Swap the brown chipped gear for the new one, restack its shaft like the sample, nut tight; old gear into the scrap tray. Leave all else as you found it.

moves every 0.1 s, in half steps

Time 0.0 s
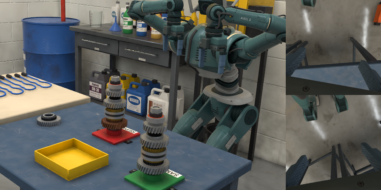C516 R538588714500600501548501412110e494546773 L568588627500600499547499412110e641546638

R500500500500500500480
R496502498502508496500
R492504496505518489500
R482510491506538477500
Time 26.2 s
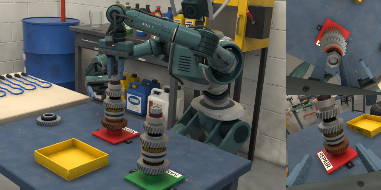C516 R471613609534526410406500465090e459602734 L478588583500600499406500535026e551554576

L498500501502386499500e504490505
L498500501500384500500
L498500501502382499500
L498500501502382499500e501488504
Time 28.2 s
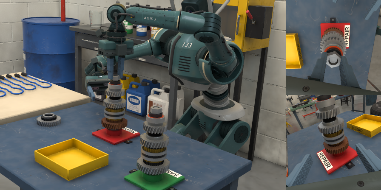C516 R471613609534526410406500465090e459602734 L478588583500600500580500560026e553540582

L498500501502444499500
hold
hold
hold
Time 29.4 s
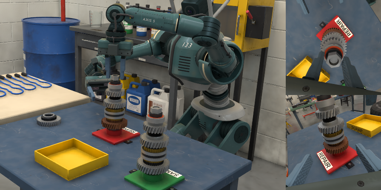C516 R471613609534526410406500465090e459602734 L478588584501600500596499473037e553544580

L500500500501616502500
R500500500 L502498499500616503500
L502500499498616501500e498514494
L500500500498618501500
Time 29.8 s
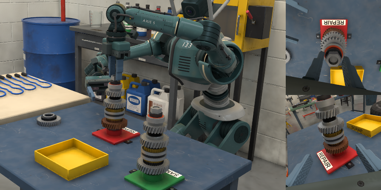C516 R471613609534526410406500465090e459602734 L478588583500600500545500411037e552547579

L498500501498616501500e495510496
L500500500500616500500
L500500500500616500500e499510496
L500502500501618502500
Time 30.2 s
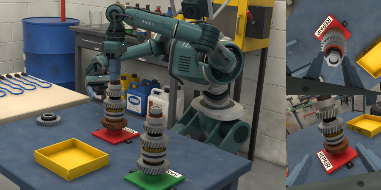C516 R471613609534526410406500465090e459602734 L478588583501600500464500407037e551549578

L500500500500616503500
L502500499498614501500e498508497
L500500500498616501500
L500500500498616501500
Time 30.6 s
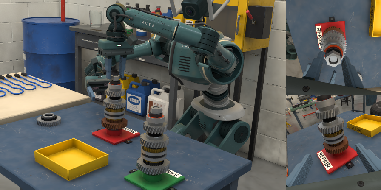C516 R471613609534526410406500465090e459602734 L478588583500600499407500464037e551552577

L499500498501616502500e498508497
L500500500500616500500
L498500501498616501500
L500502500500616503500e498508497
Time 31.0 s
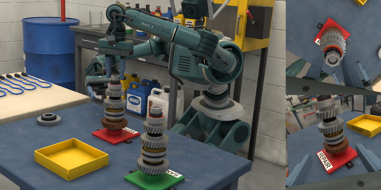C516 R471613609534526410406500465090e459602734 L478588583500600499406500535037e550554576

L502500499501616502500
L500498500500608500500
L500500500498592501500
L498502501498556501500e502500499
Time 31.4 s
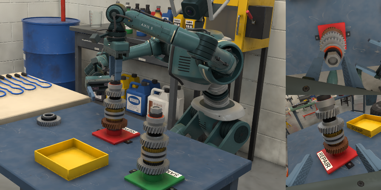C516 R471613609534526410406500465090e459602734 L478588583500600500461500592037e550556576

L500500500500520500500
hold
L500500500500500500463
hold
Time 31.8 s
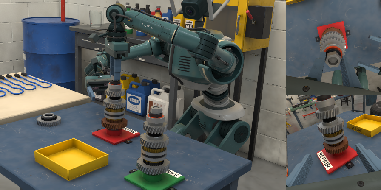C516 R471613609534526410406500465090e459602734 L478588583500600500465500594028e550555576

hold
hold
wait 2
L500500500500464500500
L500500500502426499500
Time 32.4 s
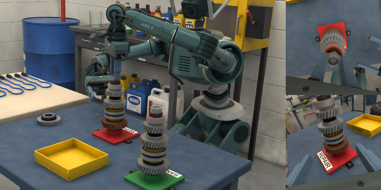C516 R471613609534526410406500465090e459602734 L478588583500600499457500590026e550555576

L500500500502400499500e502492503
L498500501502390499500
L500500503502386499500
L500500503502384499500e502488503
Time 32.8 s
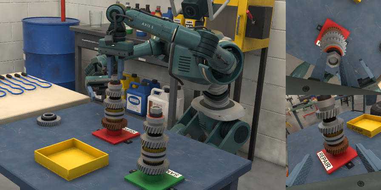C516 R471613609534526410406500465090e459602734 L478588583500600500411500545026e550554576

L500500503502384499500
L498500501502384499500
L498500501502384499500e501488504
L498500501502384499500
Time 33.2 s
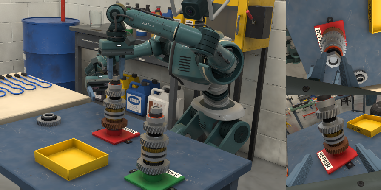C516 R471613609534526410406500465090e459602734 L479588583500600499411500455026e551552577

L498500501500384497500
L498500501500382497500e500488507
L497500502502384499500
L497500502502382499500
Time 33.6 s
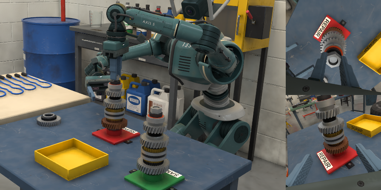C516 R471613609534526410406500465090e459602734 L479588583500600499464499407026e552549578

L497500502502384499500e500486507
L497500502502384499500
L498500501502384499500
L497500500502384499500e502486509
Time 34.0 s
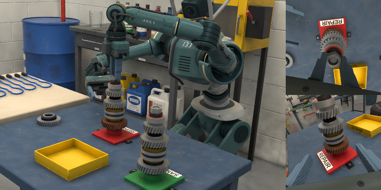C516 R471613609534526410406500465090e459602734 L479588583500600499554499416026e552547579

L497500500502384499500
L497500500502384499500
L497500500503382500500e502484509
L497500500503382500500
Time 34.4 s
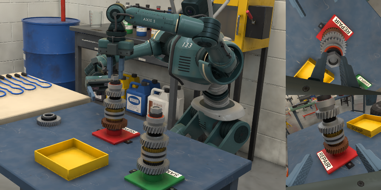C516 R471613609534526410406500465090e459602734 L479588583500600500599500483026e553544581

L497500500502384499500
L498500501502386499500e502484509
L498500501502392499500
L498500501502408499511
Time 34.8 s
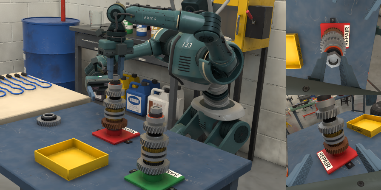C516 R471613609534526410406500465090e459602734 L478588583500600500585500552026e553540582

L498500501502444499500
hold
hold
hold
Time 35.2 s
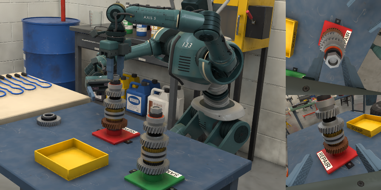C516 R471613609534526410406500465090e459602734 L478588583500600500563500578037e553540583

hold
L500500500500536500500e503500500
L500500500501574502500
L500500500500600503500
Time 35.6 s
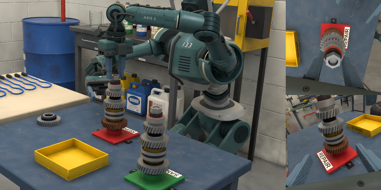C516 R471613609534526410406500465090e459602734 L478588584500600501580500559037e553540582

L500500497498608501500e498514491
L502500499498616501500
L500500500500618500500
L500500500500616500500e498514494
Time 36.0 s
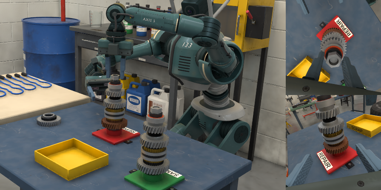C516 R471613609534526410406500465090e459602734 L478588583501600500596500473037e553544580

L500500500501616502500
L500498500500616503500
L502500499498616501500e498512494
L500500500498618501500
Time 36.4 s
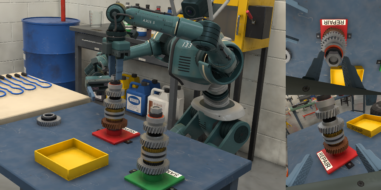C516 R471613609534526410406500465090e459602734 L478588583500600500545500411037e552547579

L498500501500616500500e496508498
L500502500500616500500
L500500500498616501500
L500500500500616503500e499510496
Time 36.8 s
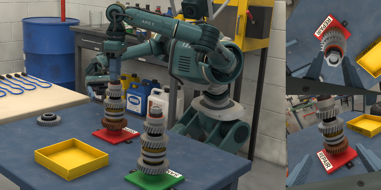C516 R471613609534526410406500465090e459602734 L478588583500600499465500407037e551550578

L500500500501616502500
L502500499500616500500
L500500497498616501500e496510495
L500500500498618501500
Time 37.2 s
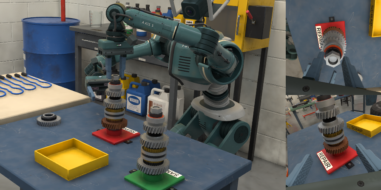C516 R471613609534526410406500465090e459602734 L478587583500600499407500464037e551552577

L500500500500616503500e499506496
L500502500501614502500
L500500500498616501500
L498500501498616501500e494508499
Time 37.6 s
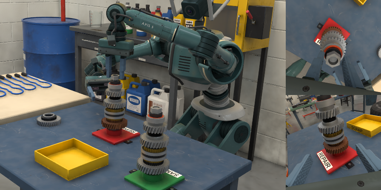C516 R471613609534526410406500465090e459602734 L478588583500600499411500545037e550554576

L500500500500614500500
L500500500501606502500
L500500500500590503500e499504498
L500500500498556501500
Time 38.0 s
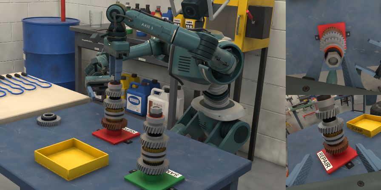C516 R471613609534526410406500465090e459602734 L478588583499600500461500592037e550556576

L500498500500522500500
hold
L500502500500500500463
hold
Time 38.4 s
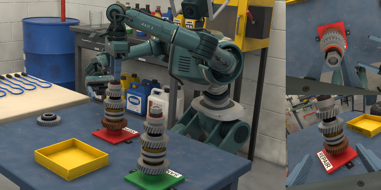C516 R471613609534526410406500465090e459602734 L478588583499600500465500594030e550556576

hold
hold
hold
hold
L500500500500464500500
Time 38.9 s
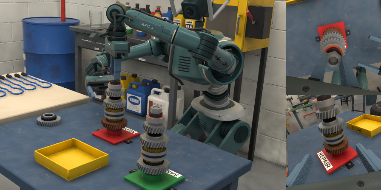C516 R471613609534526410406500465090e459602734 L478588583499600500462500593026e550556576

L500500500502426499500
L498500501502402499500e502490503
L498500501502390499500
L498500501502386499500
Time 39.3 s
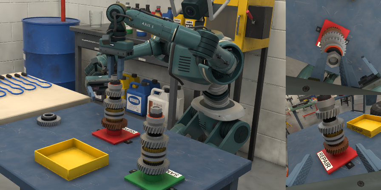C516 R471613609534526410406500465090e459602734 L478588583500600499411500545026e550554576

L498500501502382499500e502490503
L498500501502382499500
L498500501502384499500
L498500501502384499500e504488505
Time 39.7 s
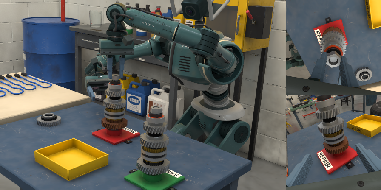C516 R471613609534526410406500465090e459602734 L478588583500600499407500464026e551553577

L498500501502384499500
L498500501502382499500
L498500501502384499500e499488506
L498500501502384499500
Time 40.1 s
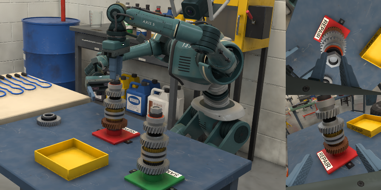C516 R471613609534526410406500465090e459602734 L479587583500600499464499407026e552550577

L498500501502384499500
L498500501503384498500e500486507
L498500501503384498500
L498500501503384498500
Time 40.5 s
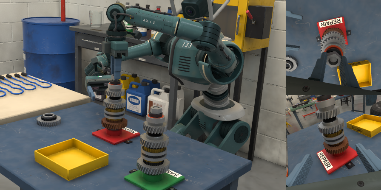C516 R471613609534526410406500465090e459602734 L479587583500600499536499407026e552547579

L498500501502384499500e500486507
L498500501502382499500
L498500501502384499500
L498500501502384499500e502484509
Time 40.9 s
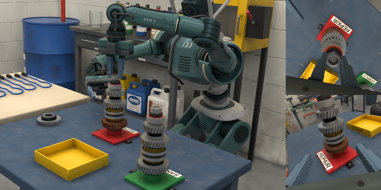C516 R471613609534526410406500465090e459602734 L479587583500600500596500473026e553545580

L498500501502382499500
L498500501502382499500
L498500501502384499500e501484512
L498500501502394499500
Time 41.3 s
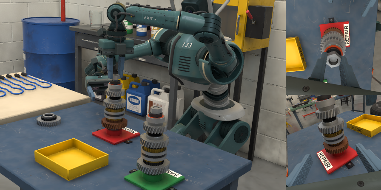C516 R471613609534526410406500465090e459602734 L478587583500600500585500553026e553541582

L498500501502410499511
L498500501502446499500
L498500501502480499500
hold
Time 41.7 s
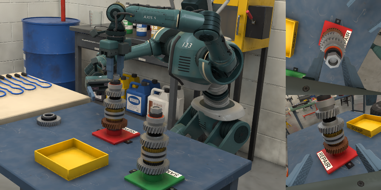C516 R471613609534526410406500465090e459602734 L478587583500600500563500578037e553540583

hold
L500500500500500500500
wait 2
L502500499500536500500e502500499
L502500499501574502500
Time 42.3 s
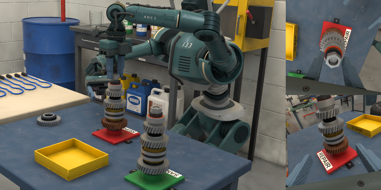C516 R471613609534526410406500465090e459602734 L478587583500600500569500572037e553540583

L500500500501600502500
L500500500498608501500e497514492
L500500500498616501500
L501500502498616501500
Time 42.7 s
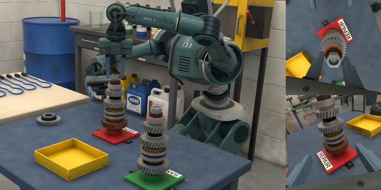C516 R471613609534526410406500465090e459602734 L478587583500600500600500504037e553543581

L502500499500616500500e497512492
L500500500500616500500
L500500500501616502500
L499502498501616502500e498514494
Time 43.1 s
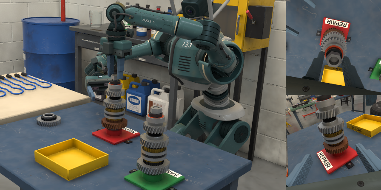C516 R471613609534526410406500465090e459602734 L478587583500600501563500422037e552547579

L499500498498616501500
L500498500498616501500
L501500502498616501500e499510496
L500502500501616502500
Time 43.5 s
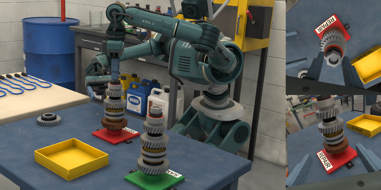C516 R471613609534526410406500465090e459602734 L478587583500600500495500400037e551549578

L500500500500616500500
L500500497498616501500e498508497
L500500500500616503500
L501500502501616502500
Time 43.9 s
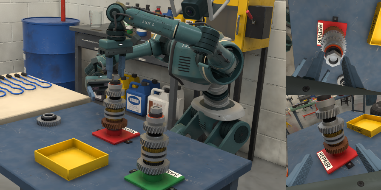C516 R471613609534526410406500465090e459602734 L478587583500600500416500445037e551551577

L500502500500616500500e498508497
L499500498498616501500
L498498501500618503500
L500500500500616503500e499510496
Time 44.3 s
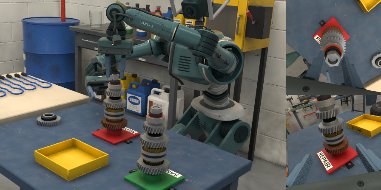C516 R471613609534526410406500465090e459602734 L478587583500600500403500525037e550553576

L500502500498616501500
L500500500498614501500
L500500500500606500500e497506500
L500500500500592500500
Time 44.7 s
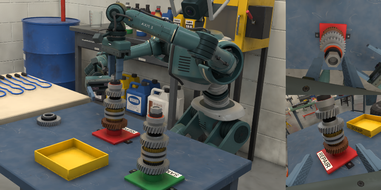C516 R471613609534526410406500465090e459602734 L478587583500600500449500586037e550555576

L500500500500556500500
hold
hold
L500500500500500500463
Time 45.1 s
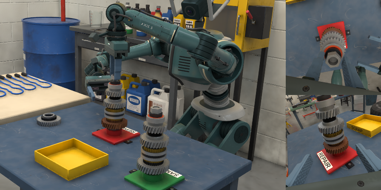C516 R471613609534526410406500465090e459602734 L478587583500600500464500593037e549556576

hold
hold
hold
hold
hold
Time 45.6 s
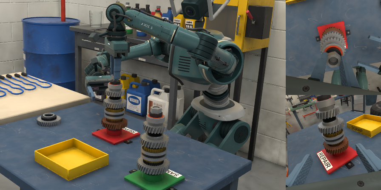C516 R471613609534526410406500465090e459602734 L478587583500600500464500593026e549556576

L500500500500464500500
L500500500500426500500e506492501
L500500500500402500500
L501500502500390500500
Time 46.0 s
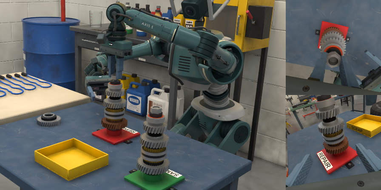C516 R471613609534526410406500465090e459602734 L478587583500600500422500563026e550555576

L500500503502384499500e502490503
L500498503502382499500
L500498503502384499500
L500498503502384499500e501488504
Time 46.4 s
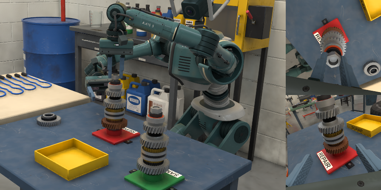C516 R471613609534526410406500465090e459602734 L478587583499600499401499484026e551553576

L498498501502384499500
L498498501502384499500e502486506
L498498501502384499500
L497498502502384499500
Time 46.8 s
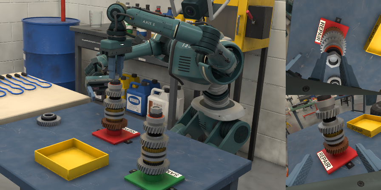C516 R471613609534526410406500465090e459602734 L479587583500600499446499416026e552551577

L497498502503384498500e499486508
L497500502503384498500
L497500502502384499500
L497500502502382499500e500486507
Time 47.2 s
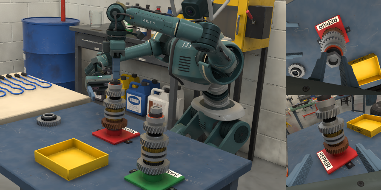C516 R471613609534526410406500465090e459602734 L479587583500600499525499403026e552548578

L497500502502384499500
L497500500502382499500
L497500500503382498500e502486509
L497500500502384499500
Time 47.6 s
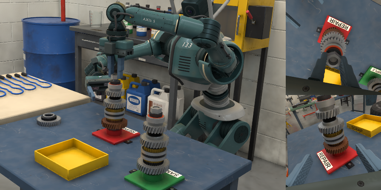C516 R471613609534526410406500465090e459602734 L479587583501600500584499445026e552545580

L497500500502384499500
L497500500502384499500e503486508
L497500500502384499500
L497500500502386499500
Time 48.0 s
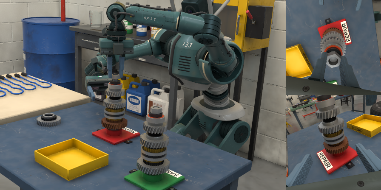C516 R471613609534526410406500465090e459602734 L478587583500600500594500534026e553542581

L498500501502394499500e503484510
L498500501502408499511
L498500501502444499500
hold
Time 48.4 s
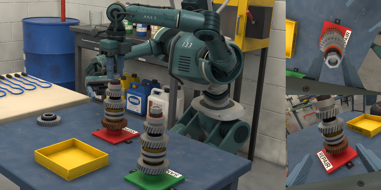C516 R471613609534526410406500465090e459602734 L478587583500600500563500578037e553540583

hold
hold
hold
L500500500500536500500
L500500500498574501500
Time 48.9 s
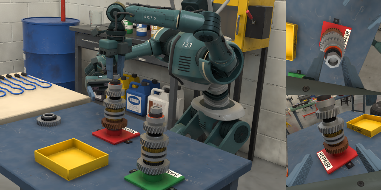C516 R471613609534526410406500465090e459602734 L478587583500600500575500566037e553540583

L502500499498600501500e500512493
L502500499500610500500
L500500500501614502500e497512492
L500500500501616502500
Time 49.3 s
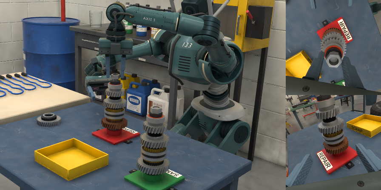C516 R471613609534526410406500465090e459602734 L478587583500600501600500494037e553543581

L500500500500618503500
L500500500498616501500e496514495
L500500500498616501500
L500498500498616501500e495510496
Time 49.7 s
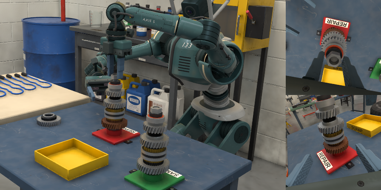C516 R471613609534526410406500465090e459603734 L478587583500600500570500429037e552546579

L500500500500616500500
L500500500500618500500e496510495
L500502500500616500500
L500500500500616503500
